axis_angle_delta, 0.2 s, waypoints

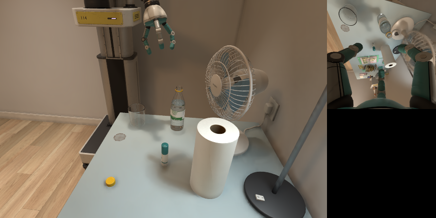R 482 431 1114, 32 26 -91, 27 90 35, 89, tips 0 -56 147, 44 25 147, -44 25 147. Camera 1218 526 1279, -85 -9 -52, -12 99 1

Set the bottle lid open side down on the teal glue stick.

position: 4.0 -1.3 1.3; rotation: 0.50 -0.42 -0.76 10.4; gripper: 7.0; thumb: 0.0 0.8 0.0; index: -1.0 -0.6 0.0; middle: 1.0 -0.5 0.0
